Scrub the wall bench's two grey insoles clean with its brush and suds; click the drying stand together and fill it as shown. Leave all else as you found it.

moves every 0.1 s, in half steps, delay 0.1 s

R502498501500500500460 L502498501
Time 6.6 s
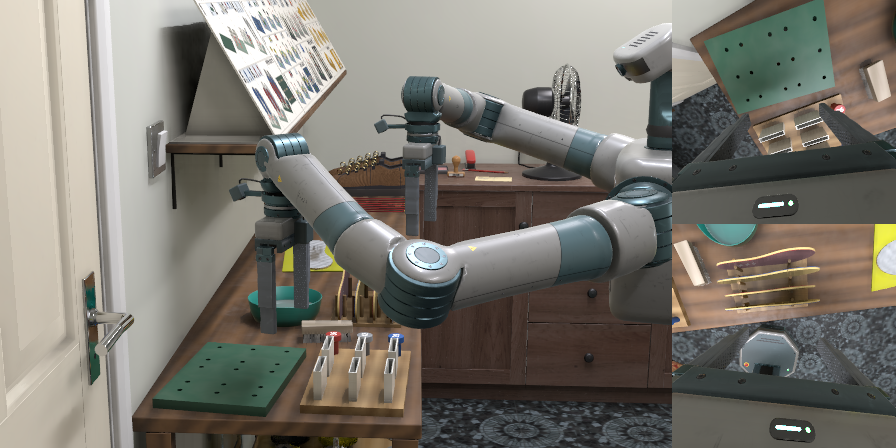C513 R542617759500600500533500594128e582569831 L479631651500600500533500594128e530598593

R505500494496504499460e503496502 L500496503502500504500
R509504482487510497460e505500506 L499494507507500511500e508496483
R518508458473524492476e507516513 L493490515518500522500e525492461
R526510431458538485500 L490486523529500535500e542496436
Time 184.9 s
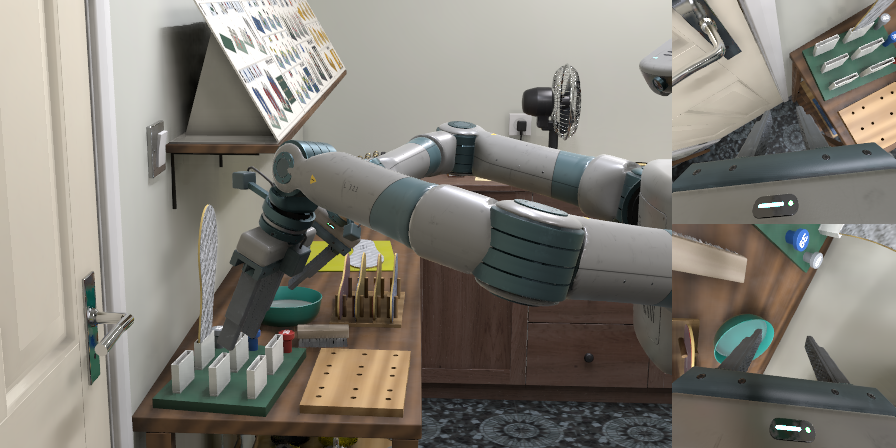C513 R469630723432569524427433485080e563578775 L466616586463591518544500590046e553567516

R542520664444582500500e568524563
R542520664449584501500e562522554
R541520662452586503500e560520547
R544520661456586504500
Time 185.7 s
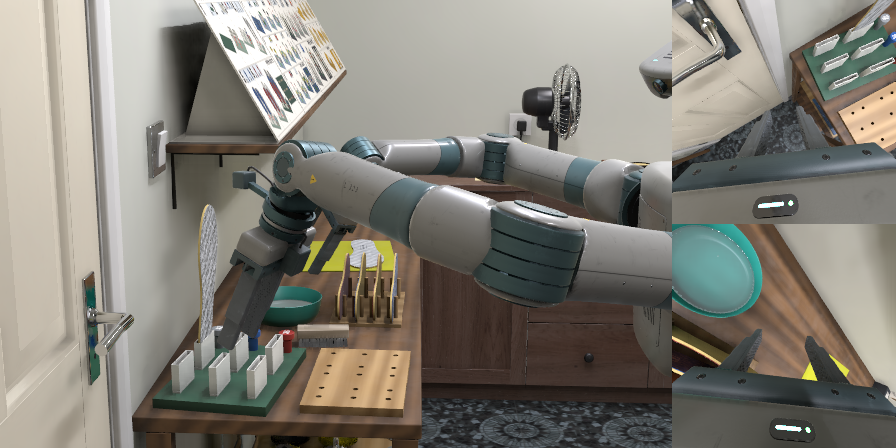C513 R482637779458584534467451580080e585587794 L466616586462591518544500590046e553568516

R548520659475590513500e534512519
R551520662478592516500e531510516
R555522664481592518500e527512514
R555520664484592521500e520512510
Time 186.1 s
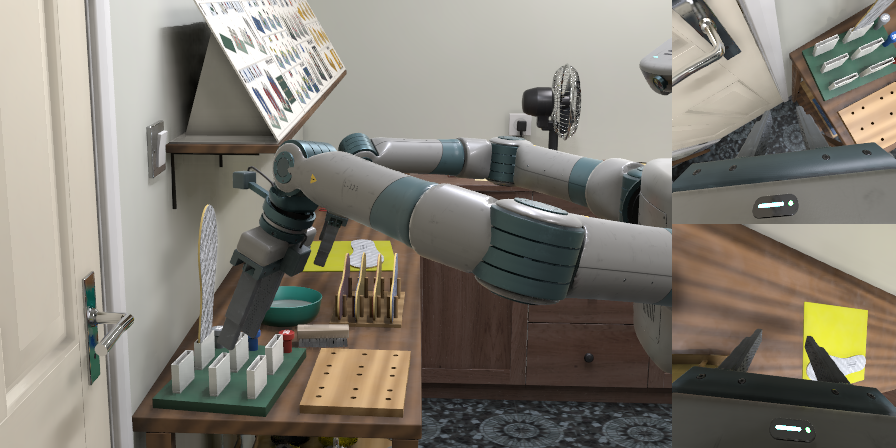C513 R490641806471587539517464592080e592589798 L466616586463591518544500590046e553567516

R556520665487592523500e517510508
R559520665489592524500
R562520665492592527500
R563520663495590529500
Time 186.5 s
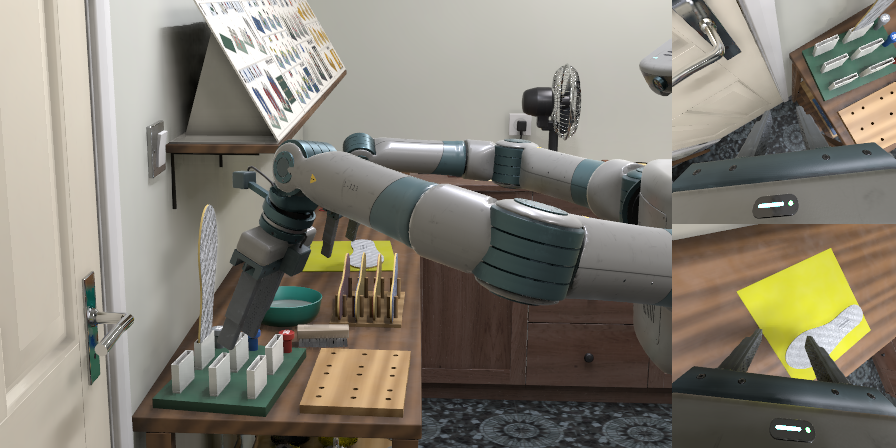C513 R500645834483588544567478571080e596591800 L466616586462591518544500590046e553567516

R565524657498586529500
R564524649501582528500
R557526625502568524500
R547522600502552520500e480506490
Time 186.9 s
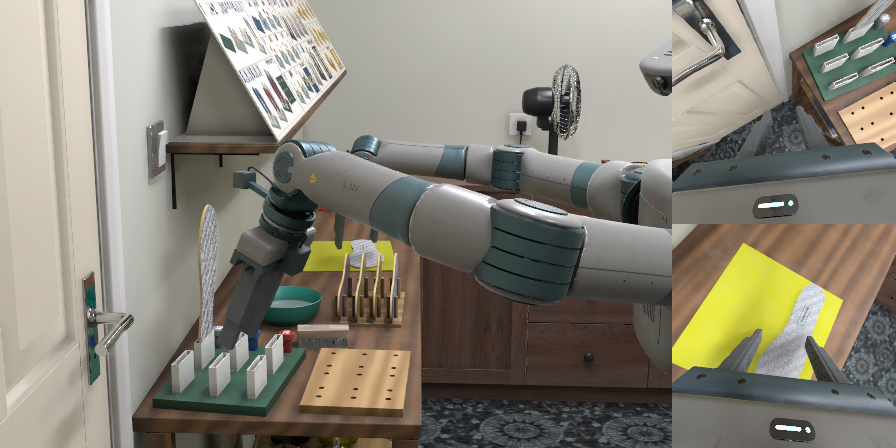C513 R510650861492588547596493529080e596594800 L466616586462591518544500590046e553567516

R529518561503532512500e483506489
R515510532504518508500
hold
hold
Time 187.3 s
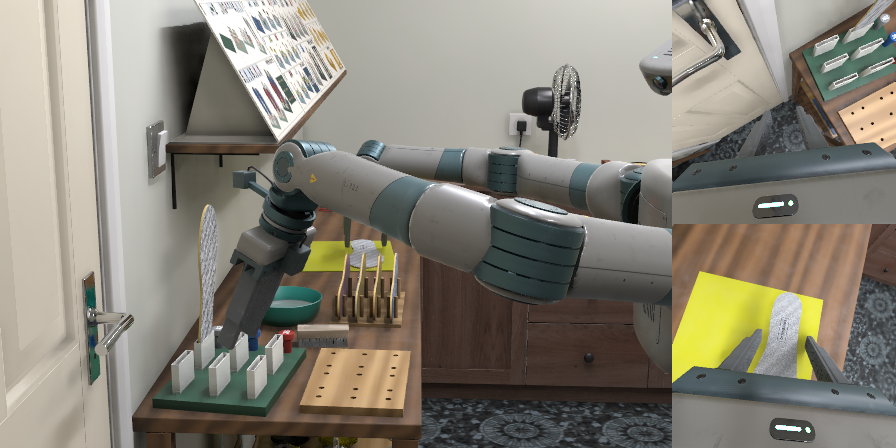C513 R515654872495587549600500509080e594595799 L466616586462591518544500590046e553567516

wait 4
R502496497
R502494494
hold
hold
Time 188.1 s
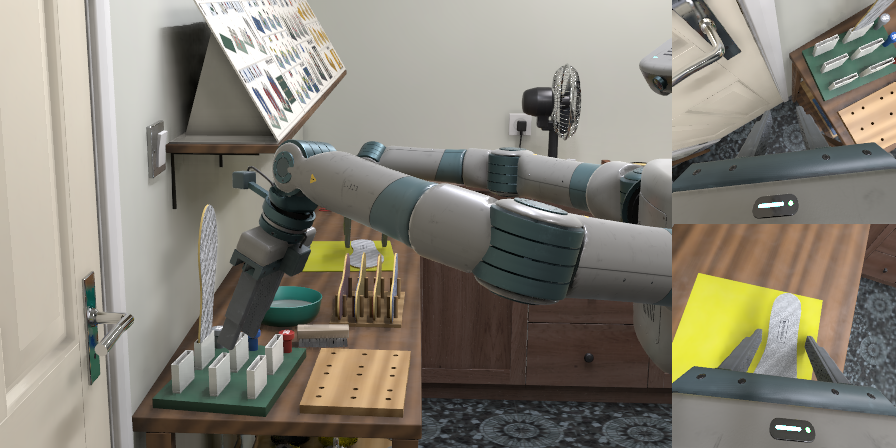C513 R515654872495587550600500509080e594595799 L466616586463591518544500590046e553567516

hold
R501500496500498500500
R498506496
R498512496
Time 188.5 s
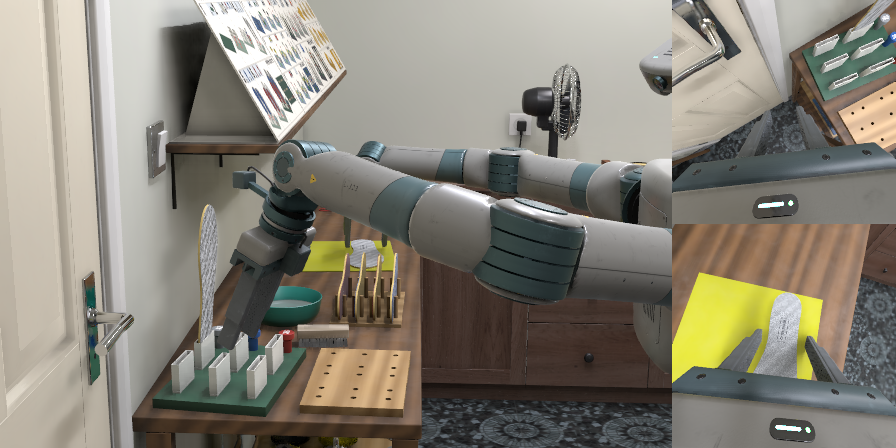C513 R515654872495587550600500509080e594595799 L466616586463591518544500590046e553567516

R498516496
R501516496
R502512497
hold
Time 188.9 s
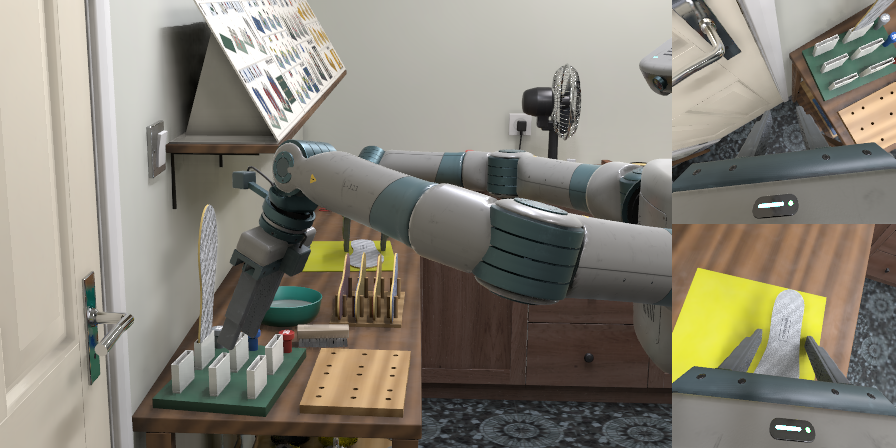C513 R514656872495586550600500510080e594596799 L466616586463591518544500590046e553567516

hold
hold
R504506498498500499460
R504506498498500499460
R504504498498500499460
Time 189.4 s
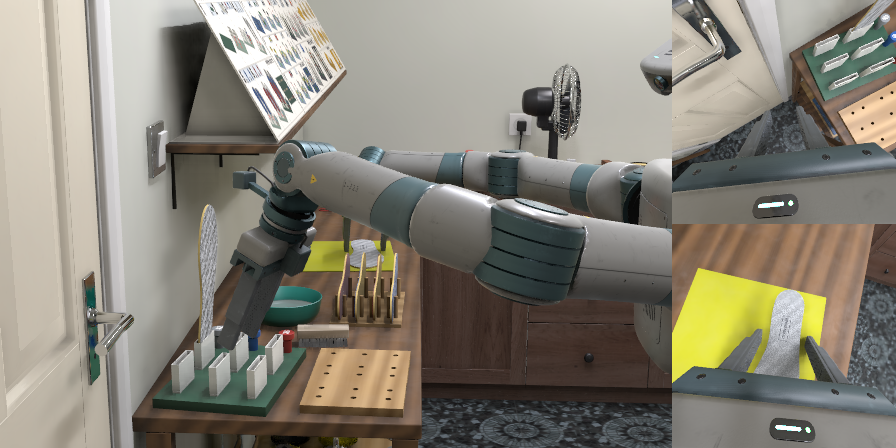C513 R514656872495586550599500510079e594596799 L466616586462591518544500590046e553567516

R503502500500500500490
R503502500500500500490
R503500500500500500490
R502492497498498499500
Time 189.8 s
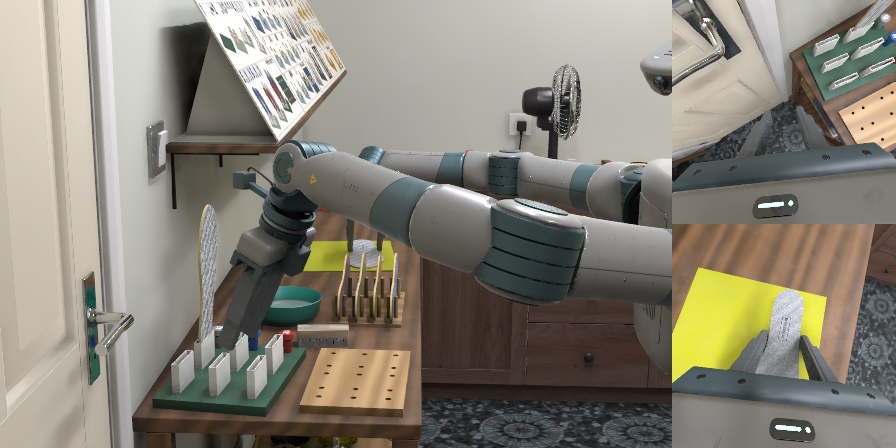C513 R514656871495586550599500510062e594596799 L466616586463591518544500590046e553567516

R500484490500494497500
R495468468498482493500
R487456442500468487500
R476444408499448482500
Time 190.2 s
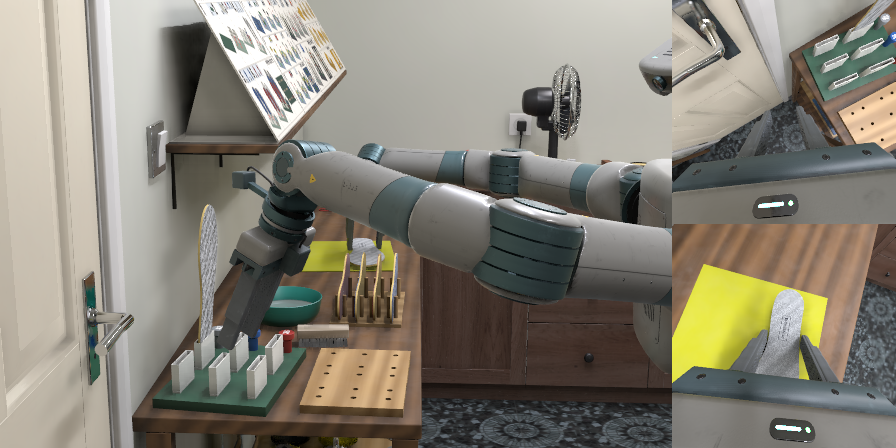C513 R514654869494587549599498516062e595596799 L466616586463591518544500590046e553567516

R468440379501432476500e524476511 Le496500505
R461438355504420472500e521476509
R458440343505414471500e510474503
R456440339507410472500
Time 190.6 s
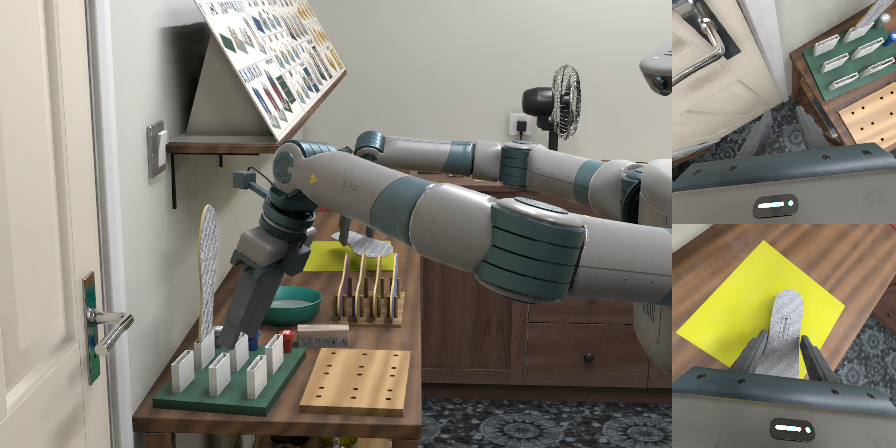C513 R508644849487587547584484552062e601592802 L466616586463591518544500590046e553567516

R455444336509410472500
R452446333511410473500
R454448332514412475500
R452450331516412477500e459476481
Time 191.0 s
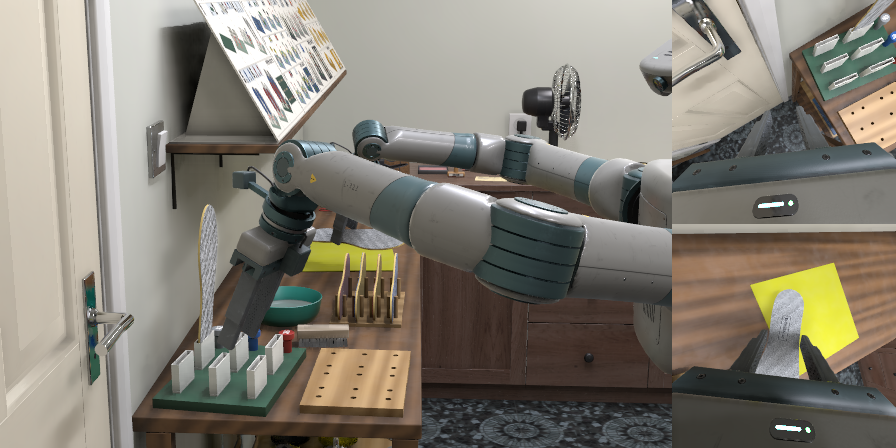C513 R500635822477587543543469585062e601589802 L466616586463591518544500590046e553567516

R454454332519414479500e456476478
R452458333522416482500e450472473
R454462338524418483500
R454466338527420485500
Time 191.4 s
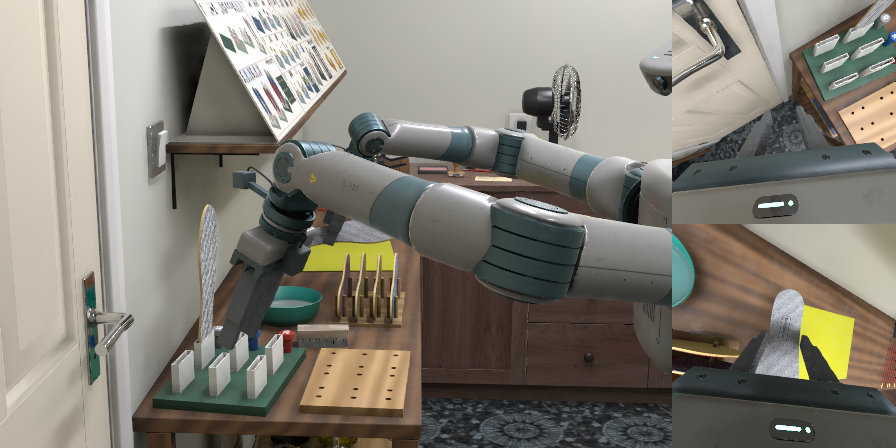C513 R492628794466586539494456590062e594585799 L466616586463591518544500590046e553567516

R454468338528422487500
R454472335530422488500
R455472333531422489500e427474448
R455474330535424491500e426474445
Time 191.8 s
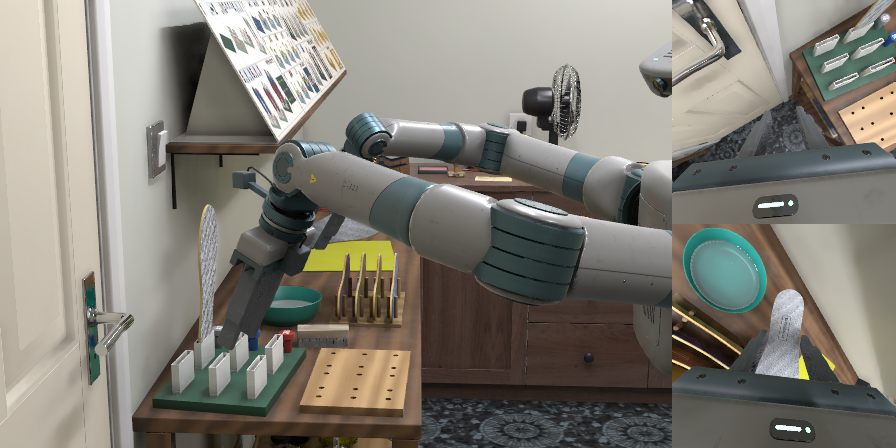C513 R484623766456582536452445568062e584581792 L466616586463591518544500590046e553567516

R456476329536424495500e422470434
R456480329539426495500
R456480329541428496500
R456480329544430499500
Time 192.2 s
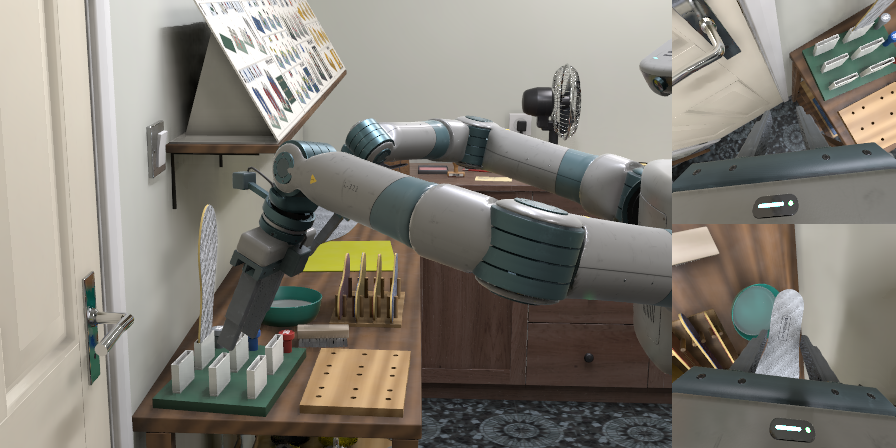C513 R476620737444577531428436527062e571576782 L466616586463591518544500590046e553567516

R457480327546432500500e419468402
R460484327550434501500
R462482328552436502500
R462484331553438503500
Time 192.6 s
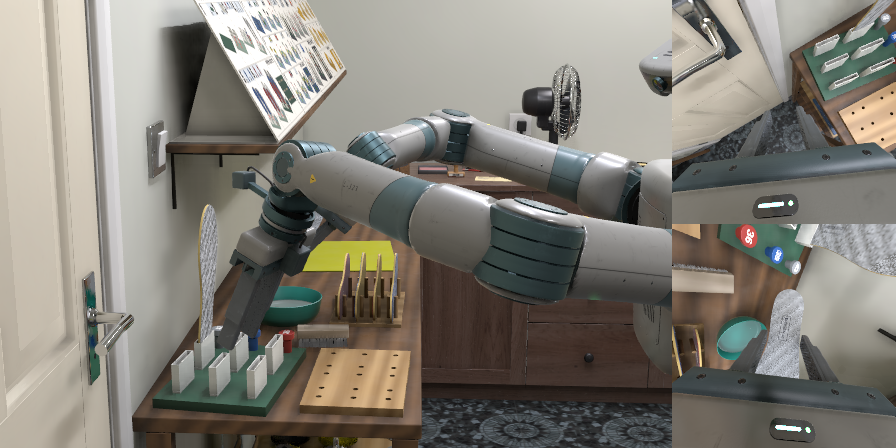C513 R469617708433569527426436479062e558571766 L466616586463591518544500590046e553567516

R461484335555440505500
R459484338556444503500e444468367
R459482341559446503500e451464361
R458482343560450504500e459464354
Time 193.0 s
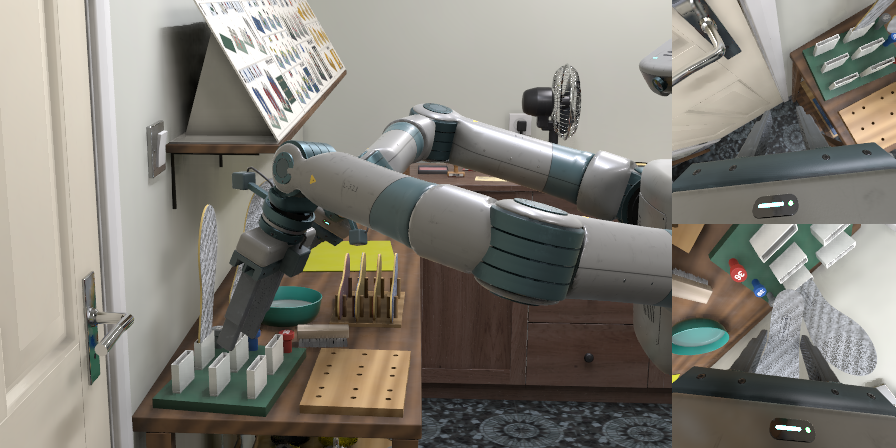C513 R462615680423560523442449437061e547566746 L466616586463591518544500590046e553567516

R455484346563450504500
R450486352566454503500
R445488363566456500500
R443494385560464501500
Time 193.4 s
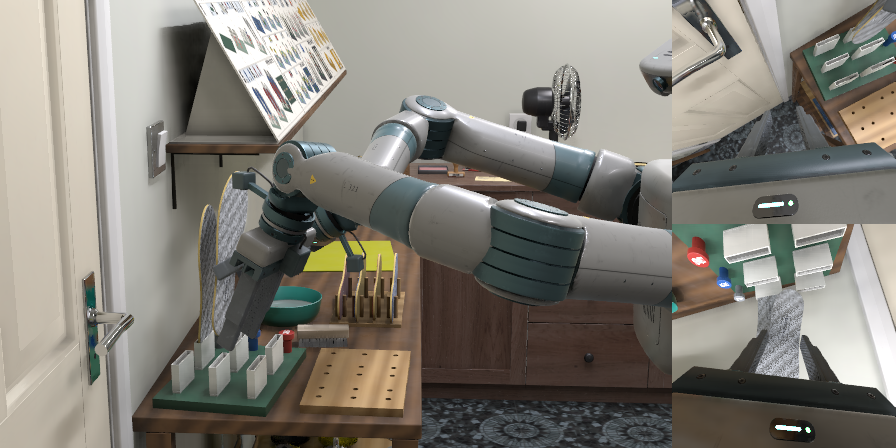C513 R454612653416550521464479409061e541560720 L466616585463591518544500590046e553567516

R445498411550472501500
R456504446533482500500
R467508474518490499500
R479510494
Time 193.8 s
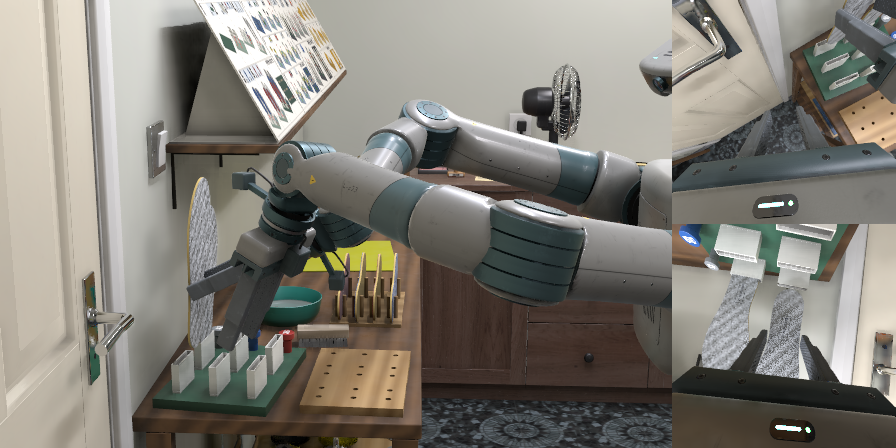C513 R445613638413545521479506402062e539560699 L466616585463591518544500590046e553567516

R489508501503498500500
R495504504
hold
hold
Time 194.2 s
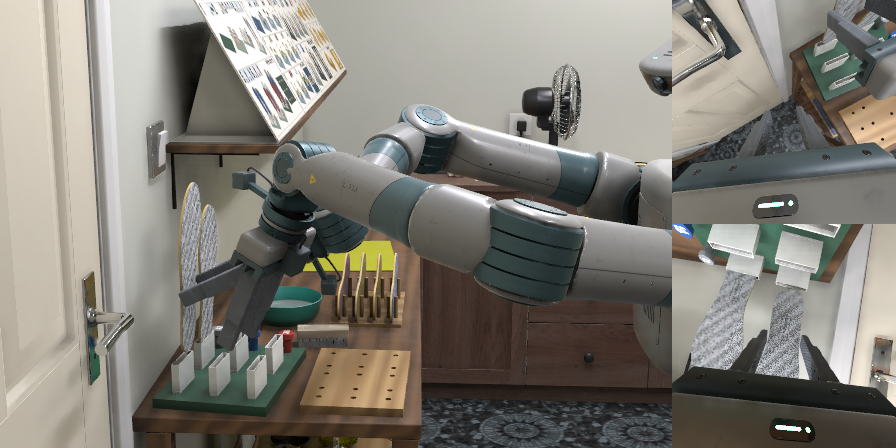C513 R442614638413544521481509402062e539562697 L466616586463591518544500590046e553567516

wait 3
R504498505
R504500508
hold
hold
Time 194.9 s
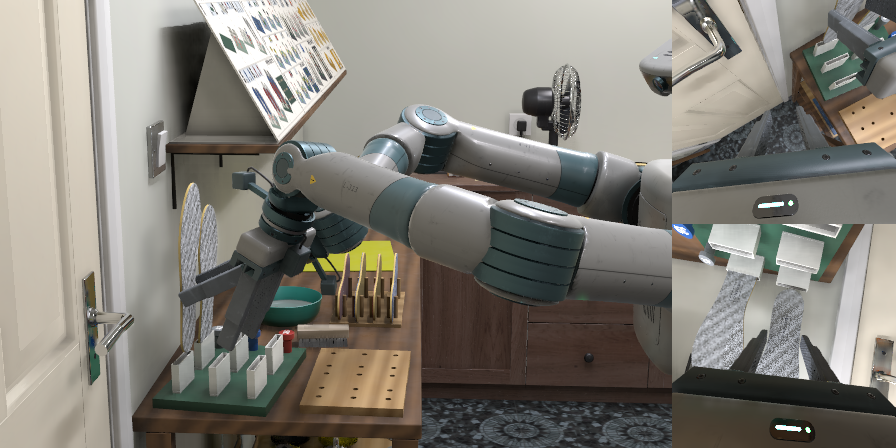C513 R442614638413544521481508402062e539562697 L466616586463591518544500590046e553567516

hold
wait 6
R499498504499500502500
R495498504
R491500505
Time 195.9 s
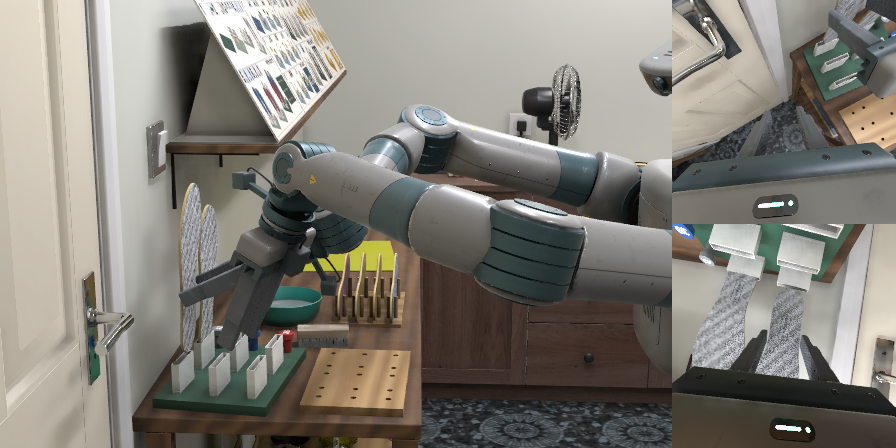C513 R442615639413544521480508402062e538562698 L466616586463591518544500590046e553567516

R489502504499500502500
R492506504
R496508505
R500512503499500502500
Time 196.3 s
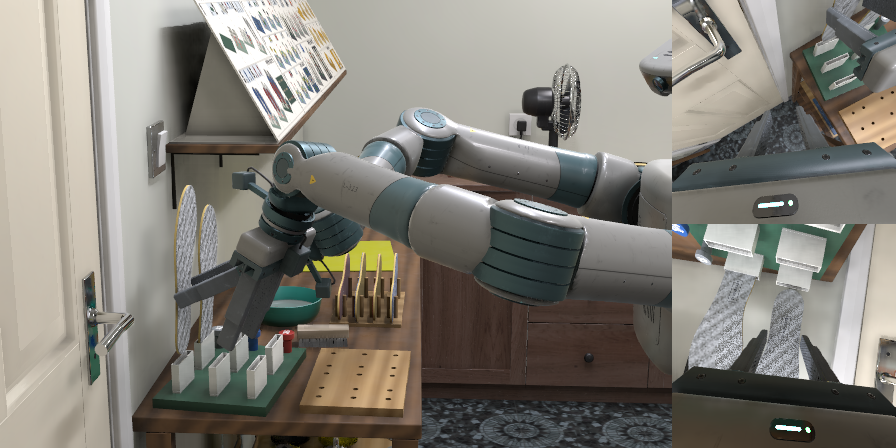C513 R440616639413544521480507402062e538564698 L466616586463591518544500590046e553567516

R503516502
R503516502
R503514502
hold
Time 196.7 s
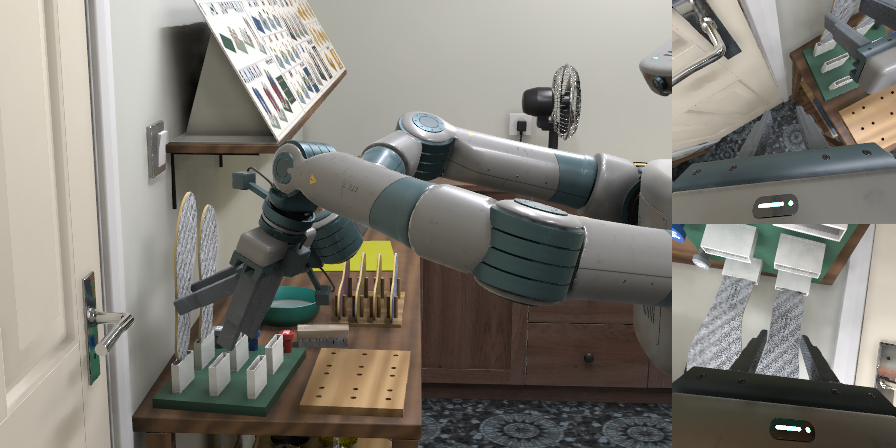C513 R440619639412544521480507402062e538565698 L466616586463591518544500590046e553567516

hold
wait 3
R502506501
R502518501
R502532501e496520492
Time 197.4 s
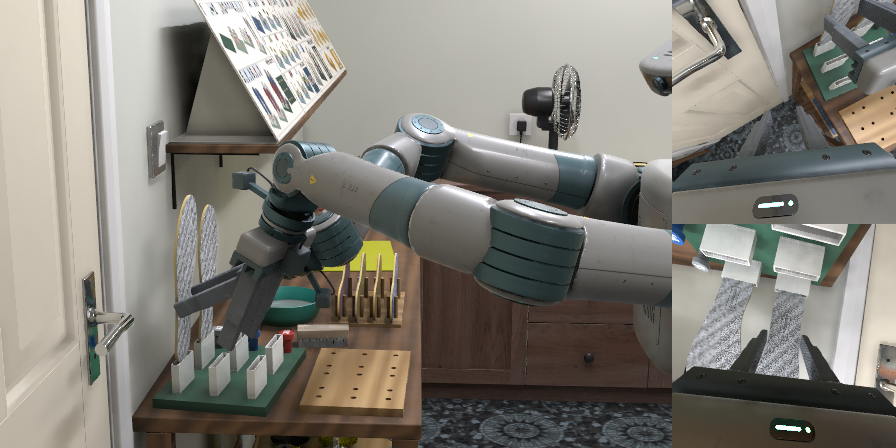C513 R440619639412544521480507402062e537566698 L466616586463591518544500590046e553567516

R503538502
R503536502
R503530502
R502520501
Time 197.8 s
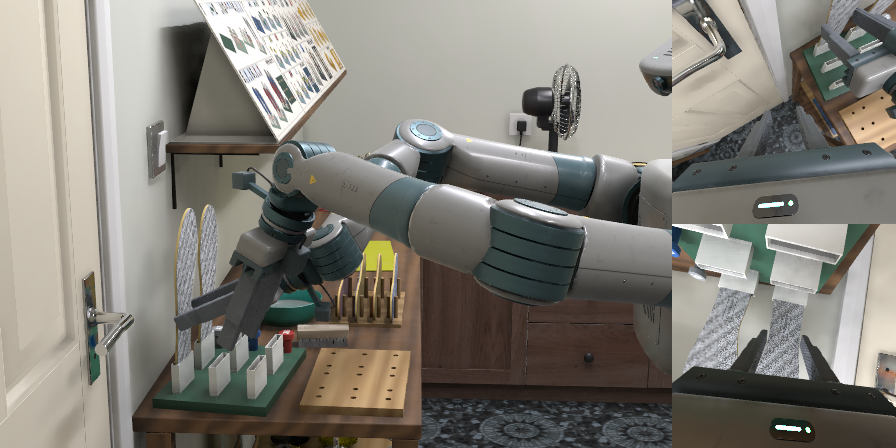C513 R440626639412543521480507402062e537569697 L466616586463591518544500590046e553567516

R502512501
hold
hold
R503502502
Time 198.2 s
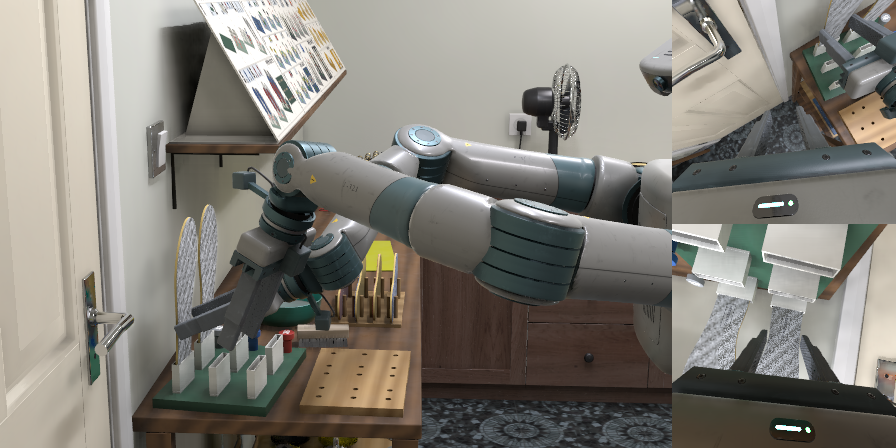C513 R440628639412543521480507402062e536571697 L466616586462591518544500590046e553567516

hold
hold
R502502501498500499519
R502500501
R502496501500500500500
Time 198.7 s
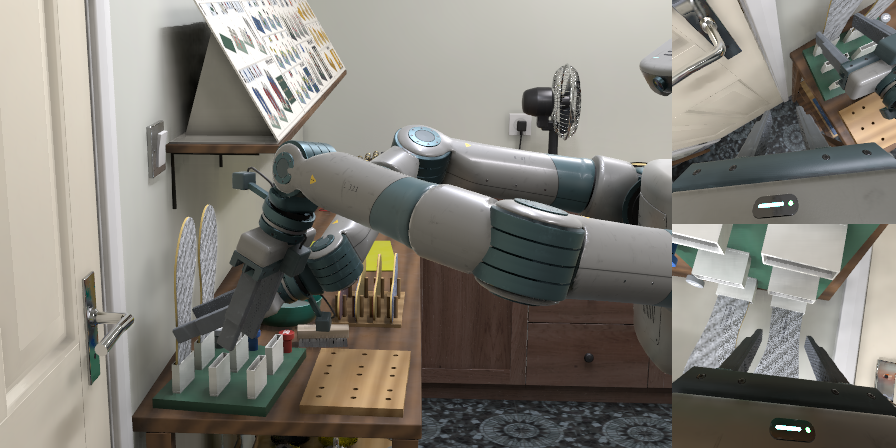C513 R440629639412544521480507402081e536571697 L466616586463591518544500590046e553567516

R504492501
R512490501500500503500
R518486499
R535480497
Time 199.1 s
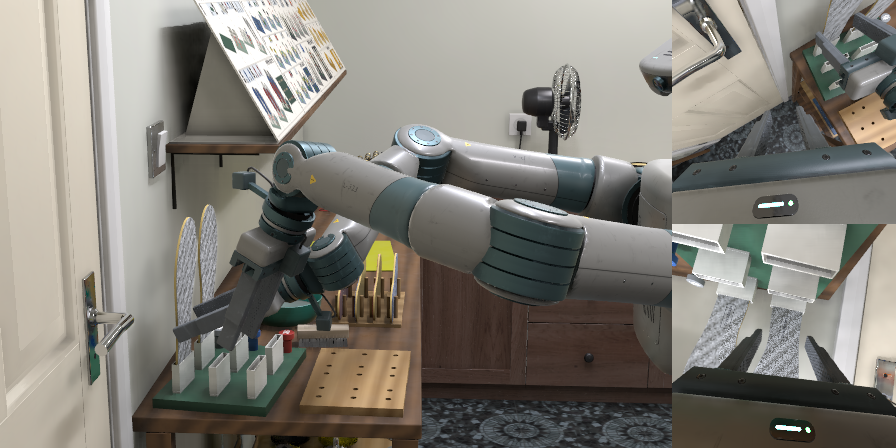C513 R440628639412543521480507402081e536571697 L466616586463591518544500590046e553567516

R552472495500500497500
R573464504501498493500
R590456517501496486500e515440542
R608450541501494476500
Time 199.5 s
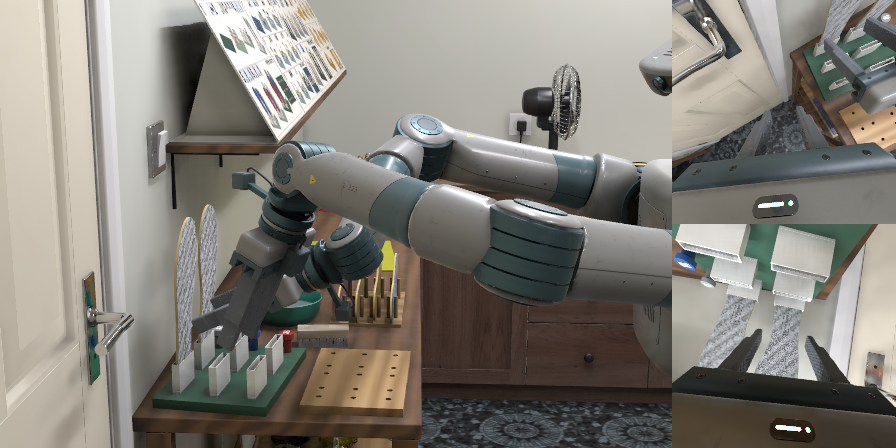C513 R449624638413545520481507402081e537567699 L466616585463591518544500590046e553567516

R620442561502492468500
R631440576502490461500
R636438583502486458500
R639438585502486456500
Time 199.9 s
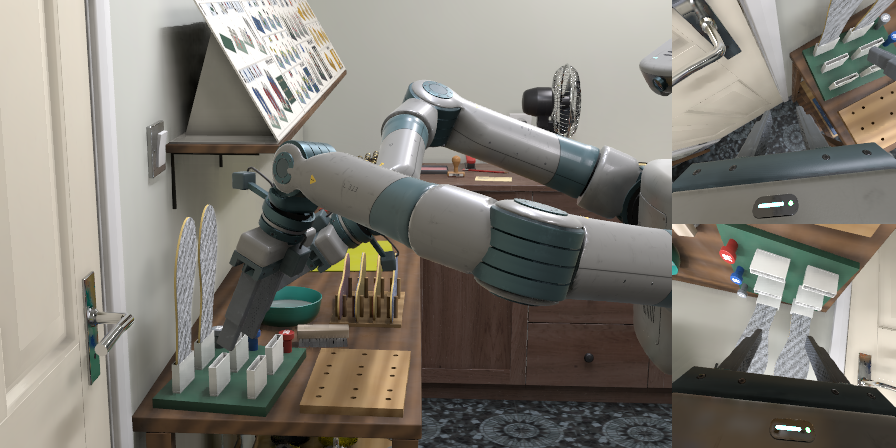C513 R469614648421559516488511401081e542553714 L466616586463591518544500590046e553567516

R639438585502484456500
R640436584500484454500e569446617
R640436584499484456500e573454615
R642434585497482455500e577464613
